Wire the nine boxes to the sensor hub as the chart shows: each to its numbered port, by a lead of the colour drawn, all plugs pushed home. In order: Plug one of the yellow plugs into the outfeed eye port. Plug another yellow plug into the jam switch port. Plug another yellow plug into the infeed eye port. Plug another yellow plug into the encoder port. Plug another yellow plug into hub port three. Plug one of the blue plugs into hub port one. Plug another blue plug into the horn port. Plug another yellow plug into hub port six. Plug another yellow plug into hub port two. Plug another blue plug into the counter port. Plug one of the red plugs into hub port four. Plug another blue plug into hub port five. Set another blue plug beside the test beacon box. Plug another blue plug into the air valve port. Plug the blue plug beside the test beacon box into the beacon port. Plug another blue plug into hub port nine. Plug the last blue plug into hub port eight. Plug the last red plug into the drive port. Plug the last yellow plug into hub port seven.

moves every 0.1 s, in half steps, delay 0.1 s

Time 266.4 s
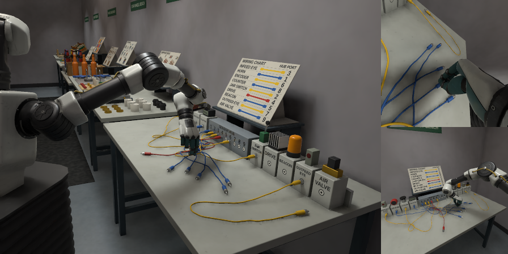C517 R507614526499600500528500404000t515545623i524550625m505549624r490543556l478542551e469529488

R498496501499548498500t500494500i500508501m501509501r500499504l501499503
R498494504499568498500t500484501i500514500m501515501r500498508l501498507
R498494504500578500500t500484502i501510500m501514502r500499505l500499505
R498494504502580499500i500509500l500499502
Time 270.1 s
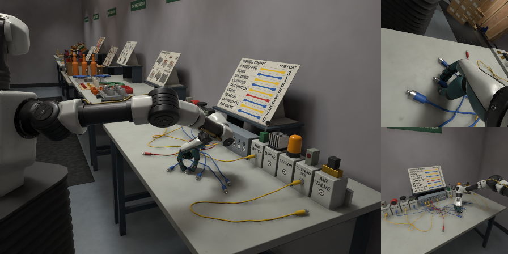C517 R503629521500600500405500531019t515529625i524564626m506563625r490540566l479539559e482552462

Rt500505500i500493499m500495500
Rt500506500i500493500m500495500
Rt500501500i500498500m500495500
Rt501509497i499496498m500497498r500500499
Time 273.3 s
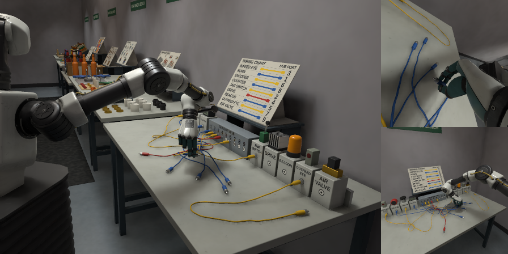C517 R506615525500600500495500400009t517533625i525557626m507557625r490543556l478541551e470533490

R498494501499458498500t501522492
R499494498499476498500
hold
hold
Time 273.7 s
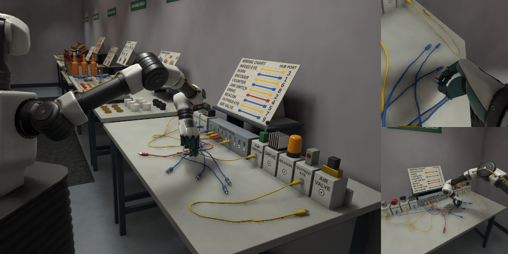C517 R507614526500600499527499404009t517533625i525557626m507557625r490543556l478541551e469529488

hold
hold
hold
hold
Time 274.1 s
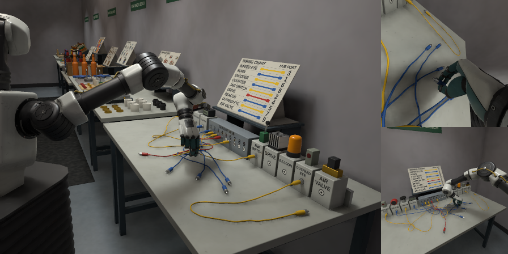C517 R507614526500600499528499404009t517533625i525557626m507557625r490543556l478541551e469529488

hold
hold
Rt500522492m499492497
hold
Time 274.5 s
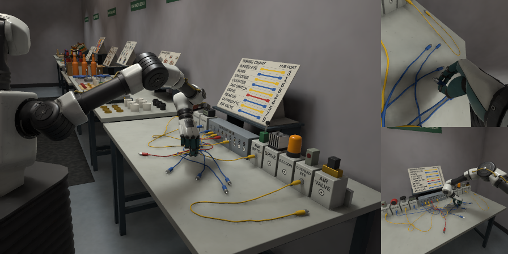C517 R507614526500600499528499404009t517533625i525557626m507557625r490543556l478541551e469529488

hold
hold
hold
hold
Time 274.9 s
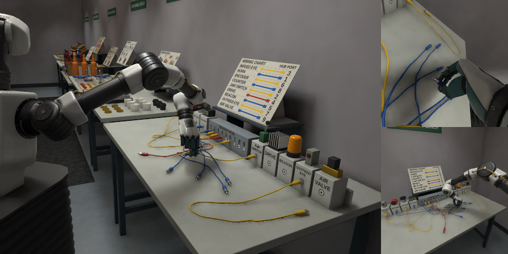C517 R507614526500600499527499404009t516533625i525557626m506557625r490543556l478541551e469529488

hold
hold
hold
hold
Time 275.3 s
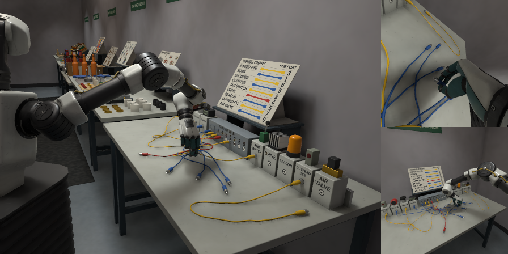C517 R507614526500600499527499404009t516533625i525557626m506557625r490543556l478541551e469529488

hold
hold
hold
hold
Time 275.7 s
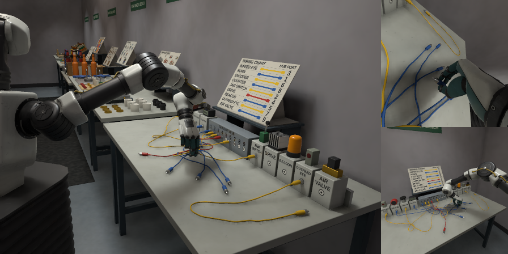C517 R507614526500600499527499404009t516533625i525557626m506557625r490543556l478541551e469529488

hold
hold
hold
hold
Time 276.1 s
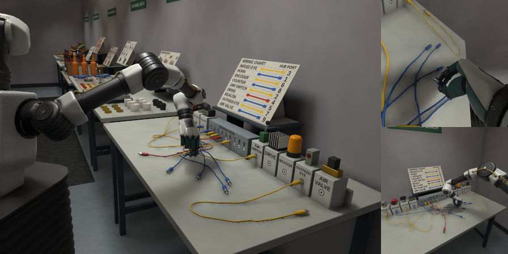C517 R507614526500600499527499404009t516533625i525557626m506557625r490543556l478541551e469529488

Rt499522492m500492496
hold
hold
hold
